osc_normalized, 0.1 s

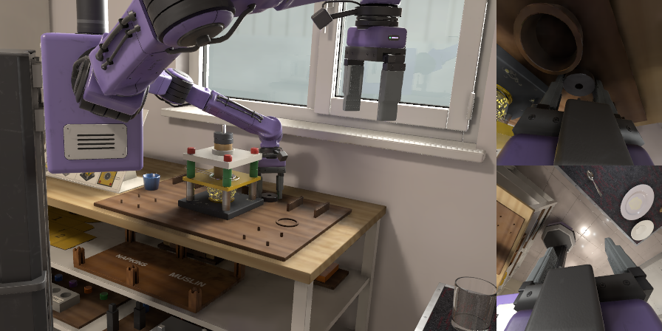R 450 -400 419, 0 0 -100, 0 -100 0, 94. L 596 367 28, -2 -17 -98, 100 -9 0, 57. Base. Camera 18 -1089 515, 32 92 -24, 95 -31 4

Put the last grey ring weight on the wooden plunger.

[0.000, 0.000, 0.000, 0.000, 0.000, 0.000, -1.00, -0.003, 0.001, 0.034, 0.000, 0.000, 0.000, 0.00, 0.000, 0.000, 0.000]
